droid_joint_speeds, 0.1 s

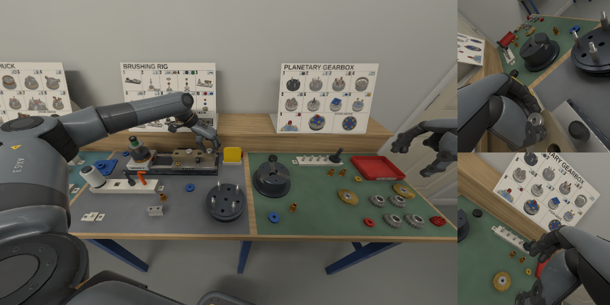R joints 79 117 -63 130 100 -58 28, 499 -340 1144, 0 0 -100, 99 17 0, 62, tips 17 7 124, 27 86 125, 6 86 125, -13 40 67. L joints 69 73 -69 90 124 -62 -58, 599 240 957, 1 0 -100, -17 99 0, 20, tips 18 -30 123, 25 -65 124, 6 -67 124, -13 -42 57. Torso joints 639. Base. Head 15 42. Camera 130 22 1400, 72 19 -67, 26 -97 0

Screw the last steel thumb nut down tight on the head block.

[0.02, 0.01, 0.02, 0.01, 0.02, -0.02, 0.00, 0.35, 0.000, 0.000, 0.000, 0.000, 0.000, 0.000, 0.000, 0.000, 0.000, 0.000, 0.000, 0.000, 0.29, -0.80, 0.02, -1.13, 0.07, -1.56, -1.87, 0.95, 0.000, 0.000, 0.000, 0.000, 0.000, 0.000, 0.000, 0.000, 0.000, 0.000, 0.000, 0.000, -0.008, 0.000, 0.000, 0.00, 0.00, 0.00]
